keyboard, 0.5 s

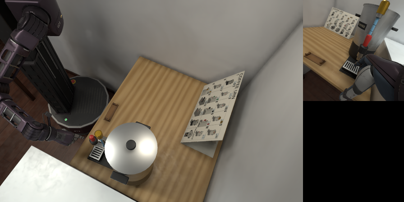R -326 1008 337, 13 93 35, 94 0 -35, 54, tips 13 -6 104, 13 85 105, 5 36 62, -8 34 56, -18 33 50. Base. Camera 1152, 4 88 47, 100 -5 0

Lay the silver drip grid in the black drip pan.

> a15 r38 w13
